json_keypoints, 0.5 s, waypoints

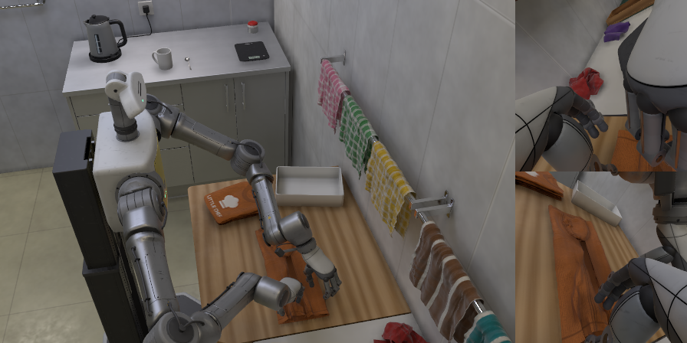R 460 -342 74, 3 3 -100, 63 77 4, 44, tips 14 21 134, 25 81 135, 7 81 135, -11 82 131. L 576 -309 80, 2 -2 -100, -63 78 -3, 45, tips 14 -20 134, 25 -81 135, 6 -82 136, -11 -81 131. Base. Camera 240 -1277 1400, 12 76 -63, 98 -18 -3
{"right": {"points": [456.5, -344.9, 193.5, 439.7, -366.5, 72.3, 480.6, -316.8, 74.9], "thumb": [13.7, 20.7, 133.7], "index": [24.9, 81.5, 135.3], "middle": [6.7, 81.1, 135.4], "ring": [-11.2, 81.7, 131.2]}, "left": {"points": [573.7, -306.4, 199.7, 555.2, -284.2, 78.8, 596.0, -334.5, 80.7], "thumb": [13.6, -20.2, 133.9], "index": [25.2, -81.1, 135.2], "middle": [6.5, -81.5, 135.5], "ring": [-11.1, -81.5, 131.2]}, "base": [0.0, 0.0, 0.000]}

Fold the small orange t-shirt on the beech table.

{"right": {"points": [454.6, -339.5, 186.2, 436.4, -365.6, 66.1, 473.6, -313.0, 66.3], "thumb": [13.6, 20.4, 133.3]}, "left": {"points": [586.5, -338.7, 187.0, 567.7, -312.2, 67.0, 605.2, -365.4, 67.0], "thumb": [13.5, -20.3, 133.9], "index": [25.1, -81.8, 135.5], "ring": [-11.1, -80.7, 131.9]}}
